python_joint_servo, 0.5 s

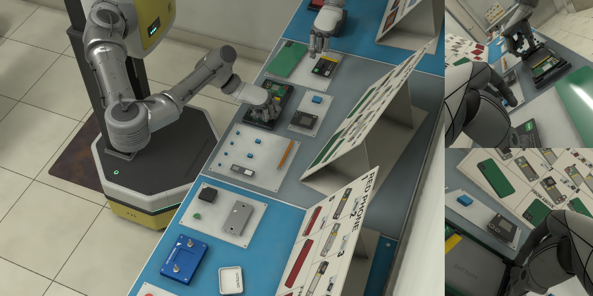R joints 72 68 -68 131 -143 76 -94, 588 -180 22, 26 3 -96, 96 0 26, 0, tips 18 41 123, 19 61 124, 7 48 70, -11 46 62. L joints 59 50 -39 104 104 -69 -33, 642 97 62, 0 -21 -98, 0 98 -21, 28, tips 15 -20 122, 17 -82 124, 7 -47 81, -11 -43 72. Torso joints 578. Camera 1024 -1226 1292, -31 55 -78, 91 42 -7
right.servo_j([1.256, 1.191, -1.187, 2.280, -2.497, 1.331, -1.635])
right.gripper.move(0.000)
right.move_thumb(0.018, 0.041, 0.123)
right.move_index(0.019, 0.061, 0.124)
right.move_middle(0.007, 0.048, 0.070)
right.move_ring(-0.011, 0.046, 0.062)
left.servo_j([1.024, 0.876, -0.677, 1.808, 1.822, -1.201, -0.585])
left.gripper.move(0.028)
left.move_thumb(0.015, -0.020, 0.122)
left.move_index(0.017, -0.082, 0.124)
left.move_middle(0.007, -0.047, 0.081)
left.move_ring(-0.011, -0.043, 0.072)
torso.move(0.578)

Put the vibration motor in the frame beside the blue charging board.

right.servo_j([1.254, 1.190, -1.188, 2.281, -2.501, 1.331, -1.634])
right.gripper.move(0.004)
right.move_thumb(0.017, 0.036, 0.123)
right.move_index(0.019, 0.063, 0.125)
right.move_ring(-0.011, 0.046, 0.061)
left.move_ring(-0.011, -0.043, 0.071)
